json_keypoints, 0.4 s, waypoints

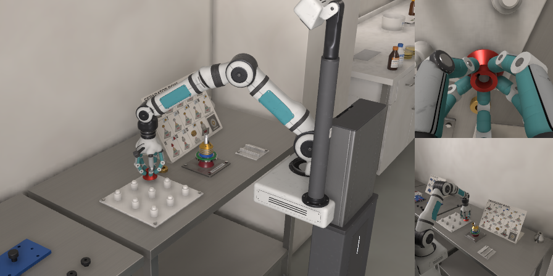R 630 237 923, 0 0 -100, 77 -63 0, 28, tips 0 -23 146, 22 -8 147, 13 18 146, -13 17 146, -21 -7 146. Base. Camera -699 1648 2007, 54 -72 -44, -80 -60 1
{"arm": {"points": [630.0, 237.0, 1042.6, 611.0, 252.7, 922.6, 648.5, 222.0, 922.5], "thumb": [0.0, -22.8, 146.2], "index": [21.6, -7.5, 146.6], "middle": [13.4, 17.8, 146.4], "ring": [-12.8, 17.4, 146.4], "little": [-21.2, -7.1, 146.3]}, "base": [0.0, 0.0, 0.000]}

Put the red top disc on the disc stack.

{"arm": {"points": [629.4, 236.3, 1059.6, 617.2, 246.5, 939.7, 641.3, 226.7, 939.6], "thumb": [0.0, -10.8, 140.2], "index": [3.6, -1.5, 136.6], "middle": [3.3, 4.1, 137.5], "ring": [-1.8, 2.4, 136.4], "little": [-4.2, -1.1, 136.4]}}
